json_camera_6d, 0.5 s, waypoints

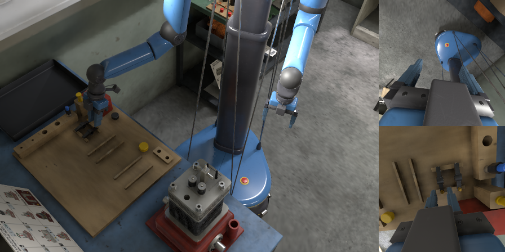R -377 -21 1548, -19 75 63, -74 -53 41, 27. L 342 -23 1502, -2 63 78, -93 -29 21, 94. Base. Camera 2040, 2 -63 -78
{"right": {"position": [-0.377, -0.021, 1.548], "rotation": [-0.644, 0.391, -0.658, -0.741, -0.533, 0.409], "gripper": 0.027}, "left": {"position": [0.342, -0.023, 1.502], "rotation": [-0.356, 0.722, -0.594, -0.934, -0.290, 0.207], "gripper": 0.094}, "base": [0.000, 0.000, 0.000]}

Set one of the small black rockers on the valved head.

{"right": {"position": [-0.377, 0.000, 1.573], "rotation": [-0.642, 0.385, -0.663, -0.741, -0.536, 0.406], "gripper": 0.027}, "left": {"position": [0.342, -0.023, 1.502], "rotation": [-0.356, 0.721, -0.594, -0.934, -0.290, 0.208], "gripper": 0.094}, "base": [0.000, 0.000, 0.000]}
